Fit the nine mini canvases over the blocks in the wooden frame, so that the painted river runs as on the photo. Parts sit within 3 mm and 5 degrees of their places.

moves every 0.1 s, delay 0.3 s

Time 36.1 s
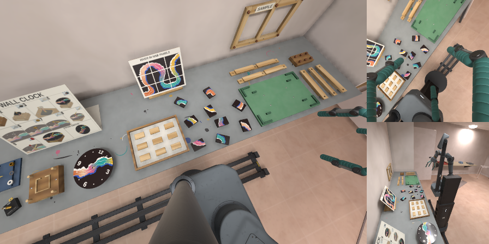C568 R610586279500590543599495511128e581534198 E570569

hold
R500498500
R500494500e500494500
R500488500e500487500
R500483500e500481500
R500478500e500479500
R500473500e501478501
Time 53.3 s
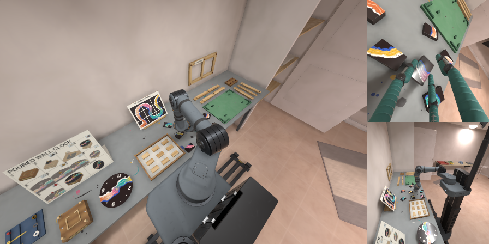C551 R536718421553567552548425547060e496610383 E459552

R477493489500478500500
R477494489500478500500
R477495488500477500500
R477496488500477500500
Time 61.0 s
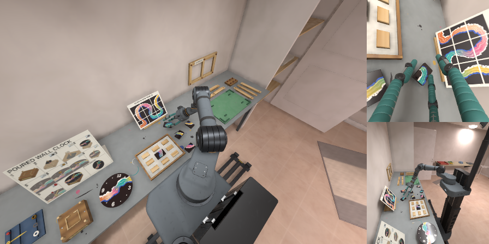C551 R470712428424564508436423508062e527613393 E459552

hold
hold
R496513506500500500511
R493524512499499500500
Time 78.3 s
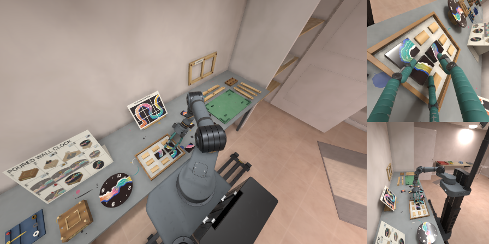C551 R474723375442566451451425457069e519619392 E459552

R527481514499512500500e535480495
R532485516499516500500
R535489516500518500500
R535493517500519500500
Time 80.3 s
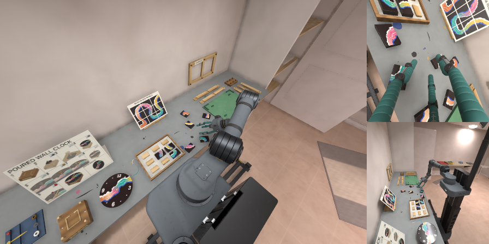C551 R544710409434566536442425532062e584604371 E459552

R535502517500518500500
R535503517500518499500
R532504516500517499500
R527505514500515500500
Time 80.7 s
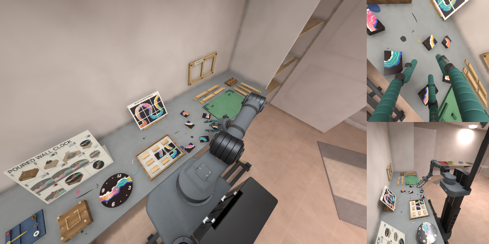C551 R557711416445566550451425545062e589605366 E459552

R521506510500511500500
R514506507500507499500
R507504503500504499500
hold
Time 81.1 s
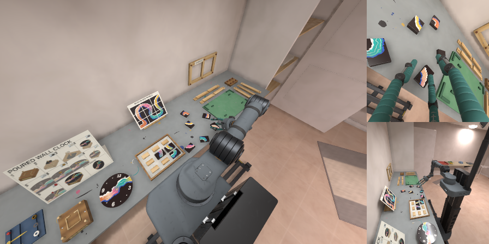C551 R570712422458566562463425555062e591607365 E459552

R500500500500500500500
hold
hold
R506512508500500500511
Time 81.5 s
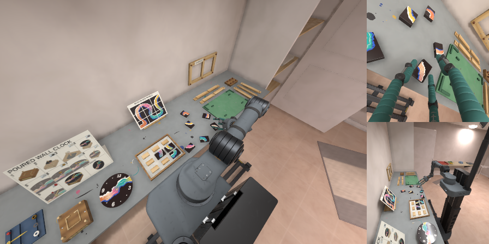C551 R573714423461567564465426557062e591608365 E459552

R510524515500499500500
R506525514
R501519509
R498512504
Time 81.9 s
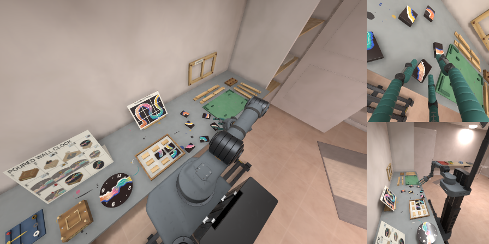C551 R575719426460567563465425557067e591614365 E459552

R498508502
hold
hold
hold
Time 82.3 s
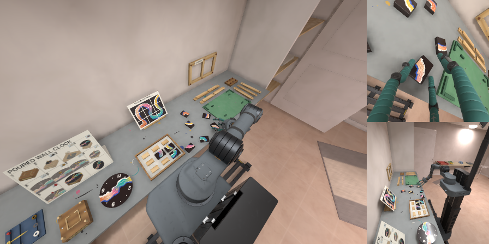C551 R575724429460567563465425556073e589621365 E459552

hold
R499500501500500500484
hold
hold
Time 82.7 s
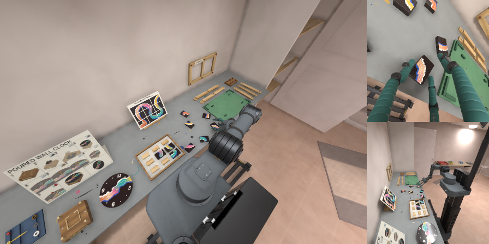C551 R575725429461567563465425557073e589622365 E459552

hold
hold
R500499500
R499492500
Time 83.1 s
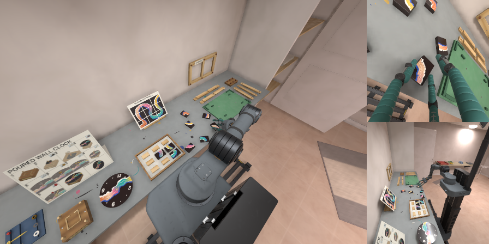C551 R575725429461567563465425557060e589622365 E459552

R495485498500499500500
R484481492500494500500
R471481486500490500500
R460483481500487500500
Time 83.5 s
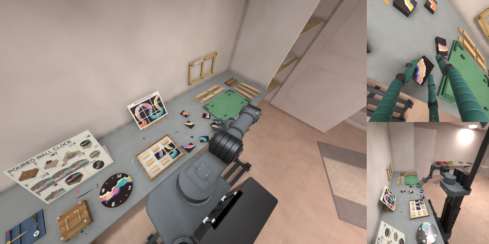C551 R574722429460567563464425556060e589618366 E459552

R453487477500484500500
R450489475500482501500
R449491475500482501500
R449493475500482501500
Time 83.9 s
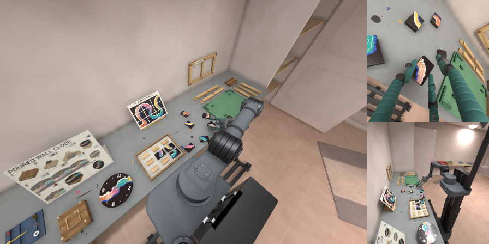C551 R561715423452567557456426551060e586608369 E459552

R449494474499483501500
R449495474499483500500
R449496474500482500500
R450497475500482501500
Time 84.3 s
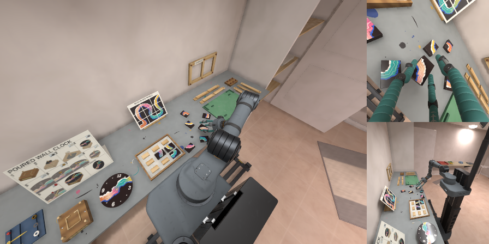C551 R539712412439567543445425538060e579604375 E459552

R450497475500483501500
R450497475500483500500
R449498475499483500500
R449499475499483501500
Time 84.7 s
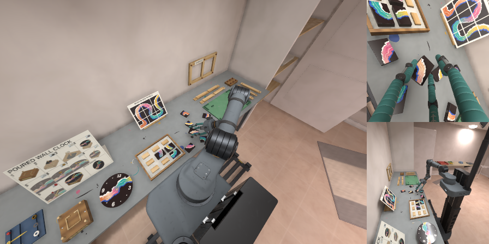C551 R517710401430567525437426522060e566602382 E459552

R450499475500483501500
R451499474500483500500
R451500475500483500500e447500508
R450500475500483500500e445502506
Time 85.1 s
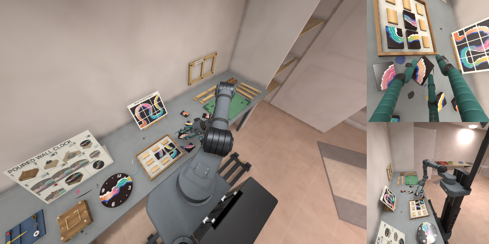C551 R495709391426567507434426506060e548601389 E459552

R451501475500483500500
R451501475500483500500
R451502475500483501500
R451503475500483501500
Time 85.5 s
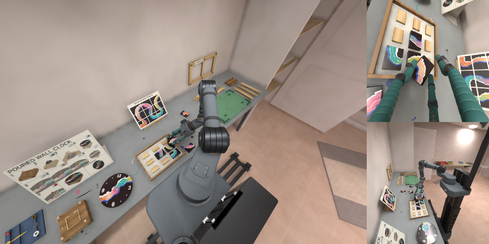C551 R471709379427567486434426487060e524601393 E459552

R452504476500484500500
R452506476500484500500
R453508476500484500500
R459509479500486500500e456511485
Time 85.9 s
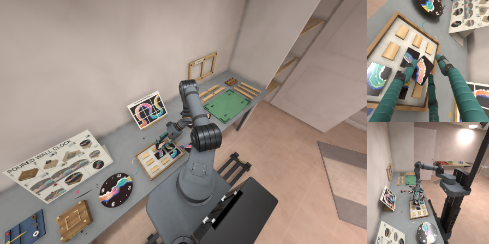C551 R452710370432567470439426473060e499602392 E459552

R466510483500489500500
R478510489500493501500
R488510494500496501500
R495506499
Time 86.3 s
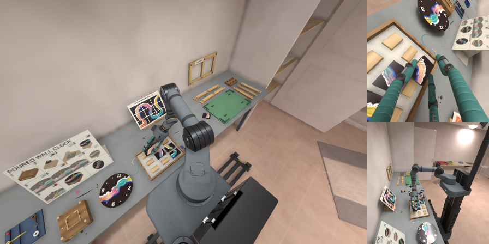C551 R433714360441567455446426460060e479607386 E459552

hold
hold
R500500500
hold
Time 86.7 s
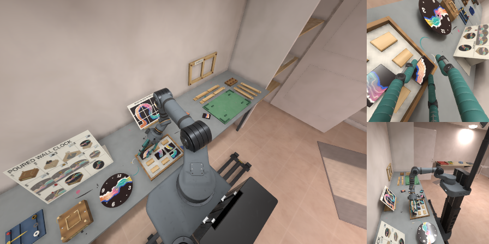C551 R428718358443566452449425457060e475611385 E459552

hold
R499504500
R499507501500499501500
R499509501
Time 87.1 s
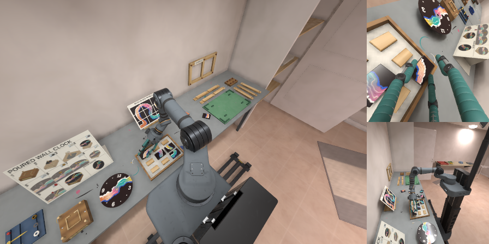C551 R428718358443567452449425457060e475611385 E459552

R500510501
R500509500
R500507500
R500506500
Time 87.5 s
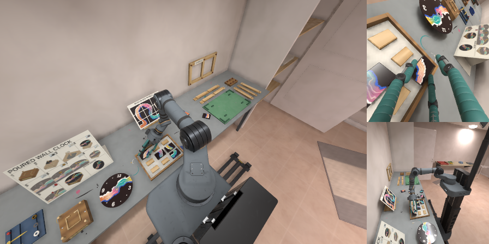C551 R427721358443566451450425457060e475615385 E459552

R500505500
hold
R500501500
hold
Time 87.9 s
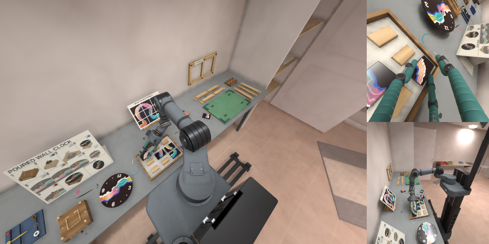C551 R427724358443566451450425457060e475617385 E459552

hold
R500501500501500500503
hold
hold
hold
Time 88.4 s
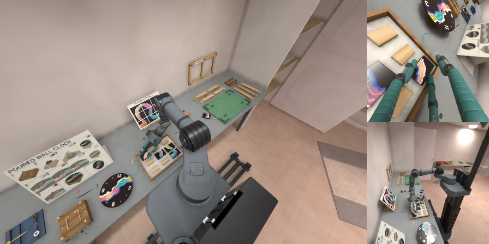C551 R427724358443566451450425457061e475617385 E459552

R502498502
R505494505
R507486506500499500500
R506477503500497500500
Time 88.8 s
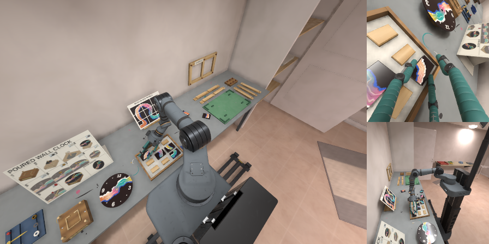C551 R428724358443566452450425456063e475617385 E459552

R503473496499492500500
R499475489499487500500
R497480486500484500500
R496485484500483500500
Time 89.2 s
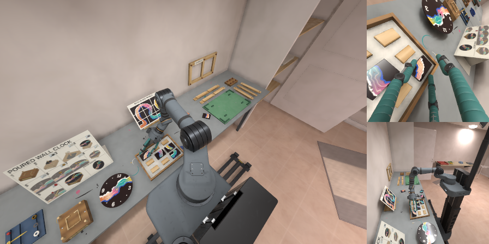C551 R430714358447566447454425453063e476609386 E459552

R497489484499482500500
R497493484499482500500
R497496486499484500500
R498498487499486500500
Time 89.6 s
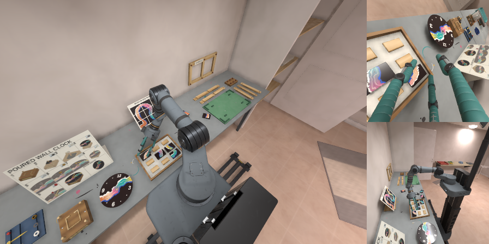C551 R429708353460566437465425444063e469604383 E459552

R499501490500488500500
R499505493500491500500
R499505496500495500500
hold
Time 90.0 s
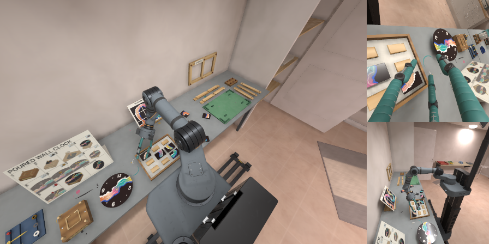C551 R428707347475566429478425438063e462605380 E459552

hold
R500500500
hold
B500498500
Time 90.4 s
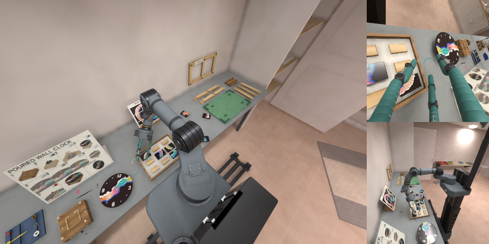C551 R428709346478566428481425437063e460607379 E459552

B500494500
B500488500
B500481500
B500474500
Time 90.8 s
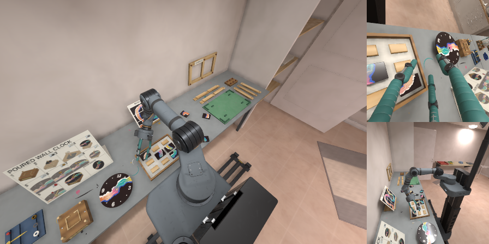C551 R428709346478566428481425437063e461607380 E459552

B500468500
B499462500
B499456501
B500451501
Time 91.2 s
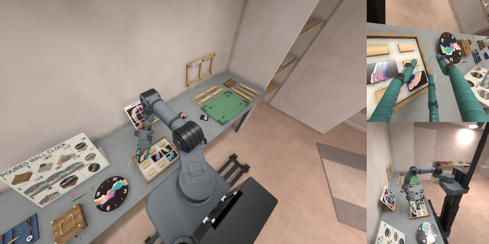C551 R428709346478566428481425437063e461607379 E459552

B500446501
B499442500
B499438500
B500435500
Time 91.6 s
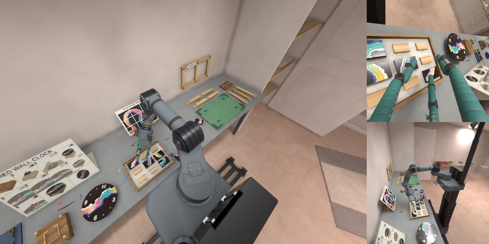C551 R428709346478566428481425437063e461607379 E459552

B499432501
B499430501
B499428501
B499426500
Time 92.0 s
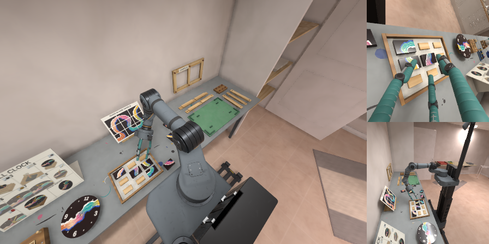C551 R428709346478566428481425437063e461607379 E459552

B499426500
B499426501
B499427501
B499428501
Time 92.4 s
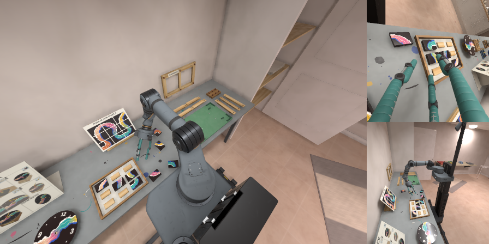C551 R428709346478566428481425437063e460607379 E459552

B499430501
B499433500
B499436500
B499439500
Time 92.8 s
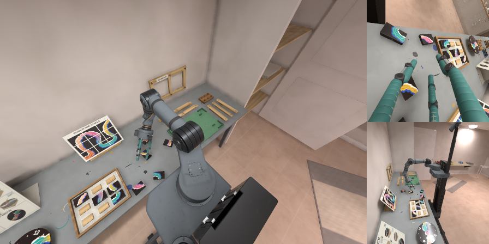C551 R427709346478566428481425437063e457607377 E459552

B499444501
B499448501
B499453501
B499458500
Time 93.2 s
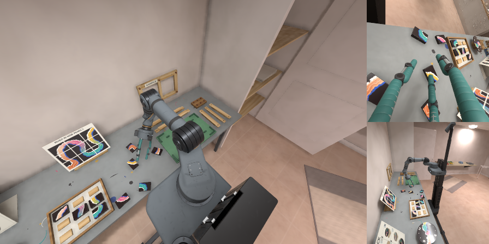C551 R427709346478566428481425437063e458607377 E459552

B499464500
B500470500
B500477500
B499483500
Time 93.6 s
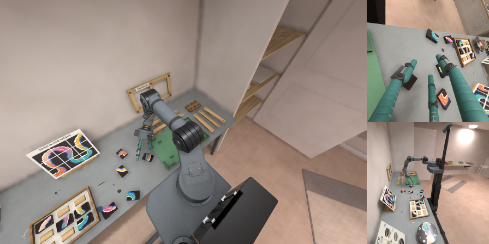C551 R427709346478566428481425437063e459607378 E459552

B500489500
hold
hold
hold
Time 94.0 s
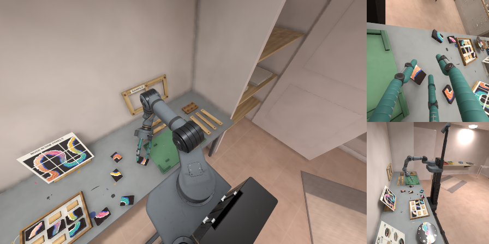C551 R427709346478566428481425437063e460607379 E459552

hold
hold
hold
hold
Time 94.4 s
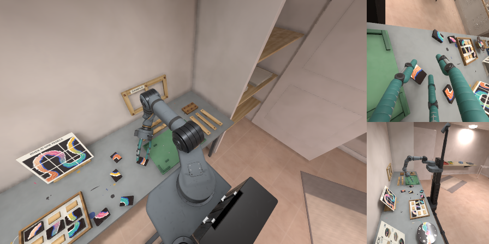C551 R428709346478566428481425437063e460607379 E459552

hold
hold
R497509501500500500539
R494519503
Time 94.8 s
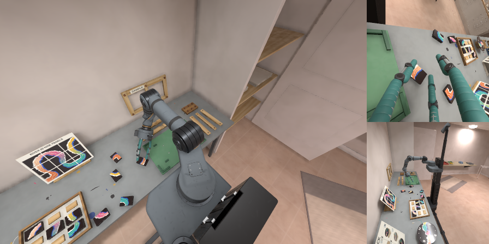C551 R428709346478566428481425437063e460607379 E459552

R493524503500501500500
R493522503
R495518500
R498514497
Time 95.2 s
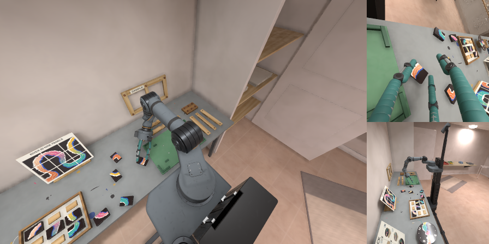C551 R426715347478566428480425437074e459614379 E459552

R499511496
R499510497
R498509498
R499507498
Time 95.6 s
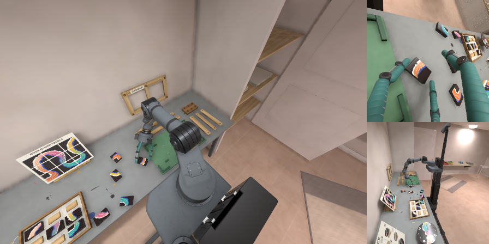C551 R424722346477566428480425437102e458621378 E459552

hold
hold
hold
hold
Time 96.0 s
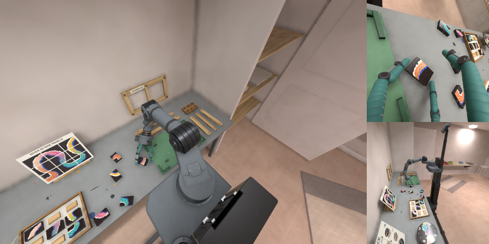C551 R424724345477566428480425437102e458624377 E459552

R499500499500500500484
hold
R500500499
hold
hold
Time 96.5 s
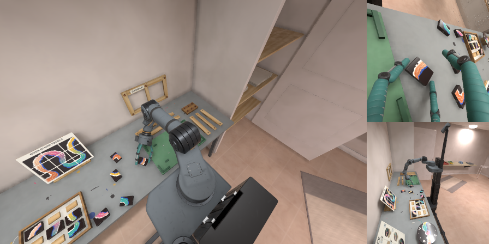C551 R424724345477566428480425437098e458624377 E459552

R500499500
R499492500500501500500
R499484499500502500500
R496480497500507500500
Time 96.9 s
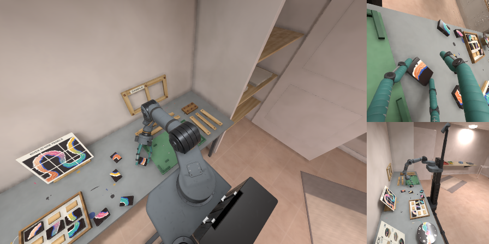C551 R424724345477566428480425437089e458623377 E459552

R493480494500512500500
R492482493500516500500
R491486492499518500500
R490489491499519500500
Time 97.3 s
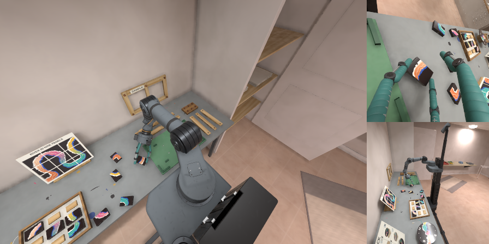C551 R422717344470566431474425439089e458613378 E459552

R490491491499519500500
R490492491500519500500e500489489
R490492492500519500500
R490493492500519500500
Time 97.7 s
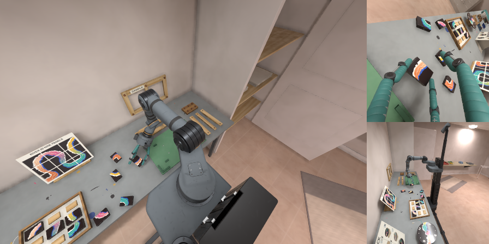C551 R418712340452566442458425449089e459605377 E459552

R489495492499520500500
R489496491499520500500
R490496492500520500500
R491497492501519500500
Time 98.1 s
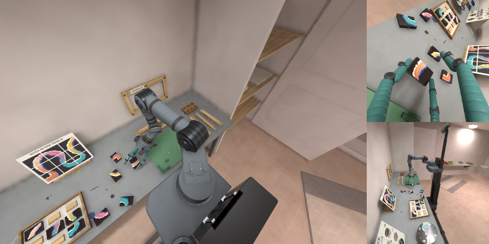C551 R413708336438566458445425463089e455601370 E459552

R491498492501519500500
R490498492500520500500
R490498492500520500500e474508446
R490498491501520501500e475507437
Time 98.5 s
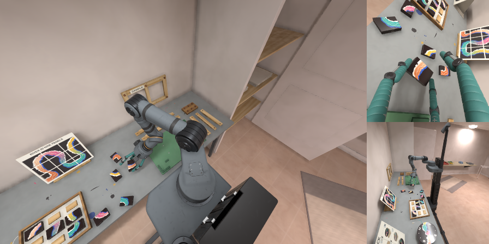C551 R409707332429566477437425480089e445602358 E459552

R491498491501520501500
R491499491501520501500
R490498491500520501500
R490499490500520501500
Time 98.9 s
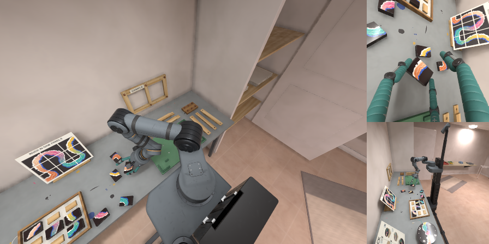C551 R406703328425566499434425499089e434602333 E459552

R490499490501521501500
R490500489501521500500
R491501489500521500500
R491502489500520501500
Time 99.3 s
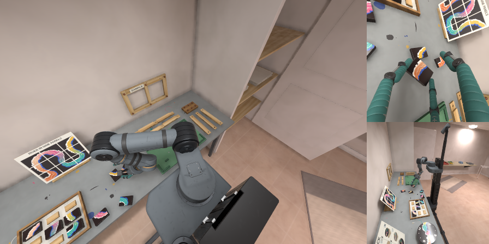C551 R402703324427566520436425517089e431601302 E459552

R492503488500520501500
R492505488500521500500
R492506487500520500500
R493508488500517500500
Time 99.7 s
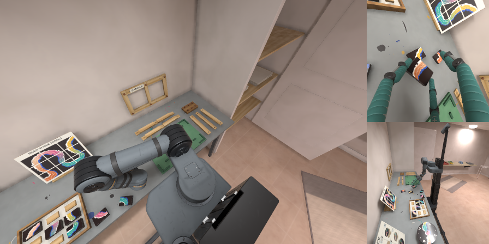C551 R398704319438566543445424536089e430599280 E459552

R495509491499514500500
R497510494499510500500
R498510496500506500500
R499507498500503500500
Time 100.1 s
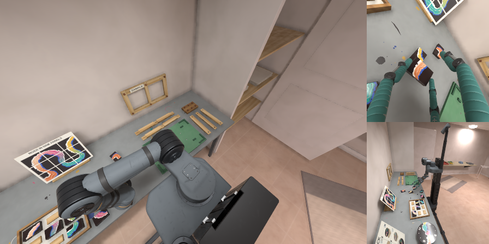C551 R395707315450566556456425549089e427600269 E459552

hold
hold
hold
hold
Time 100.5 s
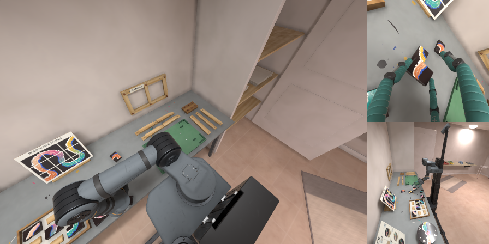C551 R395710314452566558458425550089e425603267 E459552

hold
B500501500
B500502500
B500504500
B500506500
